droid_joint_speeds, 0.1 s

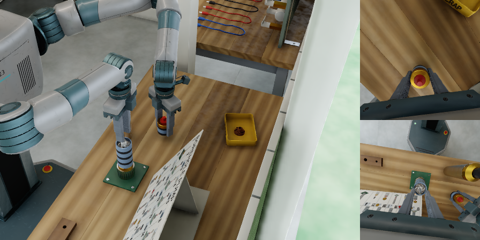R joints 112 14 -98 103 -70 83 -100, 523 22 204, 0 0 -100, -11 99 0, 34. L joints 108 45 -120 115 -86 69 132, 548 247 45, 0 0 -100, 92 -40 0, 52. Torso joints 586. Base. Camera 1119 -796 1221, -32 65 -69, 89 46 2

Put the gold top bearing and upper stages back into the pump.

[0.22, 0.15, 0.06, -0.03, 0.23, 0.14, -0.16, 0.74, 0.35, -0.05, 0.14, -0.02, 0.40, 0.27, -0.05, 0.68, 0.003, 0.000, 0.000, 0.00]
